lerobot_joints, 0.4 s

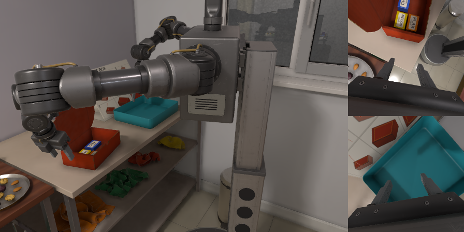R joints 102 51 -125 116 -70 -22 21, 484 -418 116, 22 -24 -95, -73 -69 0, 76. L joints 94 43 -110 93 -54 18 -131, 549 250 130, -2 -41 -91, -100 6 -1, 60. Torso joints 821. Base. Camera -33 982 649, 20 -89 -40, -98 -22 -1
{"right_j1.pos": 102.2, "right_j2.pos": 50.6, "right_j3.pos": -124.9, "right_j4.pos": 116.2, "right_j5.pos": -70.4, "right_j6.pos": -21.9, "right_j7.pos": 20.5, "right_grip.pos": 69, "left_j1.pos": 93.6, "left_j2.pos": 43.1, "left_j3.pos": -110.3, "left_j4.pos": 92.8, "left_j5.pos": -53.8, "left_j6.pos": 17.8, "left_j7.pos": -131.2, "left_grip.pos": 55, "t1.pos": 821.3, "forward.pos": 0.0, "left.pos": 0.0, "turn_left.pos": 0.0}

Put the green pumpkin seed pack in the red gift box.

{"right_j1.pos": 104.8, "right_j2.pos": 67.0, "right_j3.pos": -127.2, "right_j4.pos": 110.7, "right_j5.pos": -69.1, "right_j6.pos": -21.8, "right_j7.pos": 9.7, "right_grip.pos": 76, "left_j1.pos": 93.4, "left_j2.pos": 43.1, "left_j3.pos": -110.4, "left_j4.pos": 92.6, "left_j5.pos": -53.7, "left_j6.pos": 17.7, "left_j7.pos": -131.3, "left_grip.pos": 55, "t1.pos": 823.0, "forward.pos": -0.1, "left.pos": 0.0, "turn_left.pos": 0.0}
